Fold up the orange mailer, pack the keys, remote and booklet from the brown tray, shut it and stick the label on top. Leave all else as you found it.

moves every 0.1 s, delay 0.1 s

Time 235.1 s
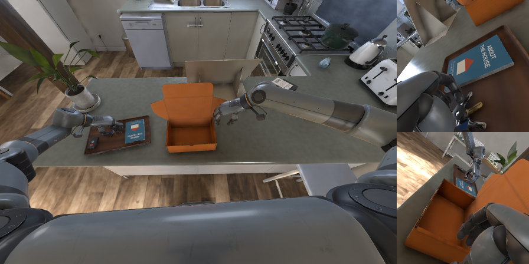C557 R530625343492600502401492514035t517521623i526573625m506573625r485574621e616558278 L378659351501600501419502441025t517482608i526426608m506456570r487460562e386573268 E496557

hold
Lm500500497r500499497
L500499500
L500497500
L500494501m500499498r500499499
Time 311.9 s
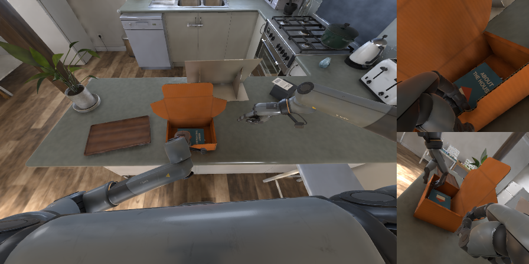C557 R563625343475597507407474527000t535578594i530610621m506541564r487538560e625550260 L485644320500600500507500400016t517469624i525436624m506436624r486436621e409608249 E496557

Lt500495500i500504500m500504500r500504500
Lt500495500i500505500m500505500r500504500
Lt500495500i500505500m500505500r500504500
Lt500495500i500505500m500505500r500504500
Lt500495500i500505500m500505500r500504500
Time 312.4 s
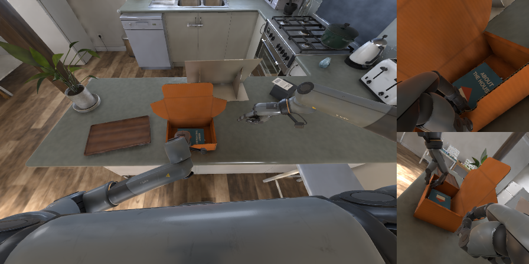C557 R563625343475597507407474527000t535578594i530610621m506541564r487538560e625550260 L485644320500600500507500400002t517462624i524443625m506443625r486442621e409608249 E496557

Lt500498499i500501500m500501500r500505500
Lt502484494i499508497m500504498r501506500
L500501500t504469485i499516492m500508495r500504498
Lt507460477i498521489m500511494r501507497
L500501500
L500502500i498521489m500511494r500506497
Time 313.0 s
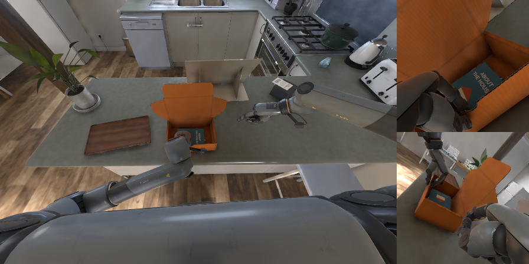C557 R563625343475597507407474527000t535578594i530610621m506541564r487538560e625550260 L485644320500600500507500400000t516459623i524446624m506445624r487446621e409608250 E496557

L500503500
L500505500
L500506500
hold
hold
R497499522500499500500
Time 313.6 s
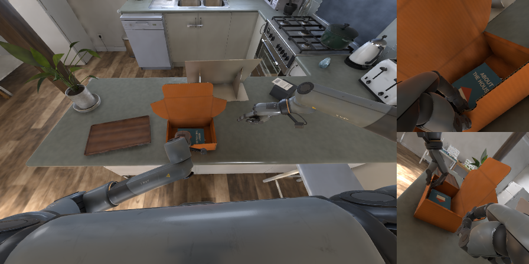C557 R563625344475597507407474526000t535578594i530610621m506541564r487538560e625550261 L485644320500600501507501400000t516459623i524446624m506446624r487446621e409608250 E496557

R494497542500497500500
R492496550500496500500e481527539
R491497549500496500500e477521541
R485497539500497500500
R479497527501498500500
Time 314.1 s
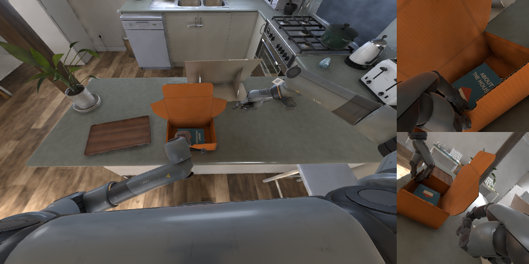C557 R559624365474596505406473521000t535578594i530610621m506541564r487538560e617561276 L485644320500600501507501400000t516459623i524446624m506445624r487445621e409608249 E496557

R474499508501500500500
R472500491501502501500
R480501479501503502500
R491502474501504502500
R495504472501505503500e516489476
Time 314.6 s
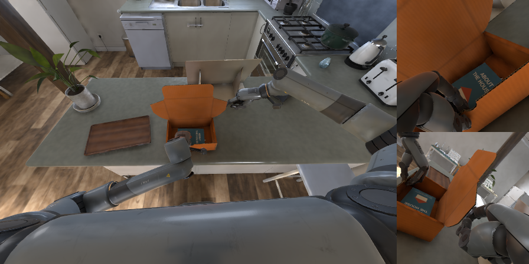C557 R547623363472596507407472522000t535578594i529610621m506541564r487538560e615563279 L485644320500600501507501400000t516459623i524446624m506445624r487445621e409608250 E496557

R495505472501506505500e515488476
R491505473501507505500
R487506475502507505500
R482505479502508506500i500502499
R477504482502508506500
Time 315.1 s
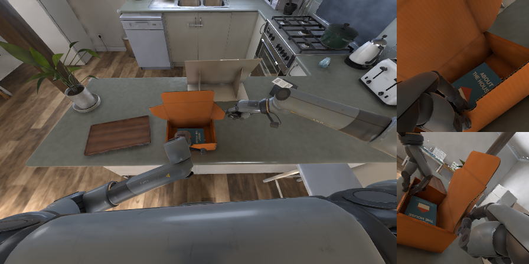C557 R542626349466593514413463534000t535578594i529608621m506541564r487538560e622557267 L485644320500600501507501400000t516459623i524446624m506445624r487445621e409608250 E496557

R474503487503509506500i500504499
R473502492503509506500i500504498
R475501498503508506500
R479500502503507505500i500503498
R481500503503506505500
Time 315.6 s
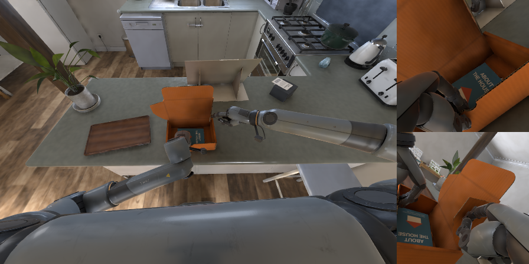C557 R529627344459588524425452546000t535578594i529609620m506541564r487538560e623554266 L485644321500600501507501400000t516459623i524446624m506445624r487445621e409608250 E496557

R480500507504508505500i500503499
R478503511505510505500
R482503516505509504500i500503500
R487504517503507503500i500501500e492512513
R490503519503506503500i500501500e492513511
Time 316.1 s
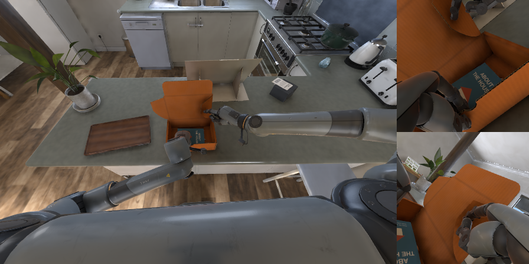C557 R519627349456582537438442553000t535578594i530611620m506541564r487538560e617548280 L485644320500600501507501400000t516459623i524446624m506445624r487445621e409608250 E496557

R491503519503505503500
R494503514502504502500 Lt509462478m500511495
hold
R500500502
hold
hold
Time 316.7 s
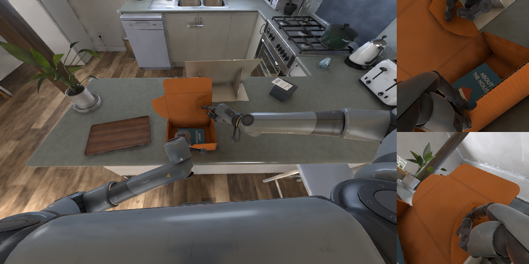C557 R516629356456579543443438555000t535578594i530610621m506541564r487538560e613554285 L485644321500600501507501400000t516459623i524446624m506445624r487445621e409608250 E496557

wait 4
R505500492498497499500
R511498479496493496500
R518497475495491494500
R522496480495489494500i500499500
R520497488495489495500
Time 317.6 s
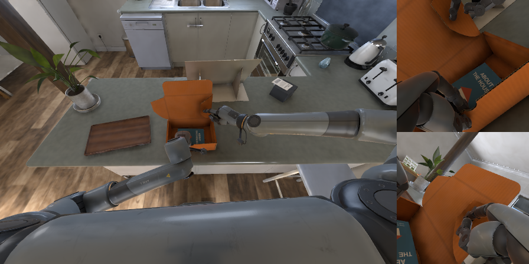C557 R520628349457583536436444552000t535578594i530612620m506541564r487538560e617549280 L485644321500600501507501400000t516459623i524446624m506445624r487445621e409608250 E496557

R515499495496492496500
R511499499497494496500
R513499502497495496500
R515499502497495496500
R521499503498494497500e504520481
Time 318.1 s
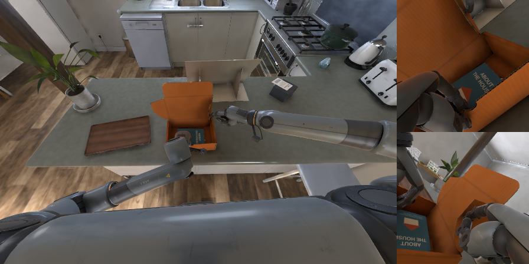C557 R529626345460588524424453545000t535578594i530610620m506541564r487538560e622554267 L485644320500600501507501400000t516459623i524446624m506445624r487445621e409608250 E496557

R525497506498494497500e503514485
R526498499498498496500e504499487
R523498491497503496500e506481488
R516499486497505496500
R508500486498505496500
